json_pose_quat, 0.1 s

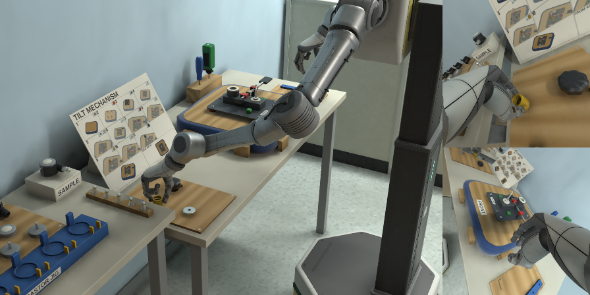R 404 -256 180, 0 1 -100, 76 65 1, 26, tips 15 29 134, 26 72 136, 7 72 135, -11 43 71. L 527 653 39, -1 0 -100, -94 -35 1, 14, tips 15 -29 134, 17 -73 135, 7 -47 76, -11 -43 68. Base. Camera -458 1999 1116, 43 -77 -48, -87 -49 0
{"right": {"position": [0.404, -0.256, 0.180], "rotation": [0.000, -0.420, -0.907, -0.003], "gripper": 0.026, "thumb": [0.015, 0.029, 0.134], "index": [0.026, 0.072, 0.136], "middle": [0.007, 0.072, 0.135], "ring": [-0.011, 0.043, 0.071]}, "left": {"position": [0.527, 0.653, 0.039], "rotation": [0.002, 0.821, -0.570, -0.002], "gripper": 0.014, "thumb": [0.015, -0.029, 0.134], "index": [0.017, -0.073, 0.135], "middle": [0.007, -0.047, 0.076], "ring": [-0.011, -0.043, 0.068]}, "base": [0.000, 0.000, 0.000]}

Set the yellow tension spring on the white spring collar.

{"left": {"position": [0.528, 0.652, 0.049], "gripper": 0.000, "thumb": [0.016, -0.039, 0.132], "index": [0.018, -0.063, 0.133], "middle": [0.007, -0.047, 0.073], "ring": [-0.011, -0.043, 0.065]}}
